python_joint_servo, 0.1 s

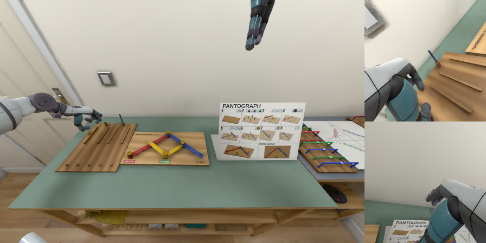R joints 137 29 -73 101 77 -105 74, 688 -14 529, 0 0 -100, 99 -11 0, 119, tips 21 -14 152, 30 130 154, 6 130 155. L joints 119 102 -106 95 104 -42 -23, 541 736 78, 2 -2 -100, -99 14 -3, 21, tips 24 -30 133, 25 -87 135, 9 -54 92. Torso joints 453. Base. Camera 209 30 570, 73 27 -63, 35 -94 0
right.servo_j([2.398, 0.509, -1.279, 1.768, 1.345, -1.833, 1.287])
right.gripper.move(0.119)
right.move_thumb(0.021, -0.014, 0.152)
right.move_index(0.030, 0.130, 0.154)
right.move_middle(0.006, 0.130, 0.155)
left.servo_j([2.084, 1.784, -1.845, 1.653, 1.807, -0.725, -0.408])
left.gripper.move(0.021)
left.move_thumb(0.024, -0.030, 0.133)
left.move_index(0.025, -0.087, 0.135)
left.move_middle(0.009, -0.054, 0.092)
torso.move(0.453)
base.move(0.000, 0.000, 0.000)

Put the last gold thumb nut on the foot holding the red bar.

right.servo_j([2.398, 0.508, -1.279, 1.767, 1.344, -1.833, 1.286])
left.servo_j([1.999, 1.810, -1.804, 1.677, 1.513, -0.649, 0.063])
left.gripper.move(0.020)
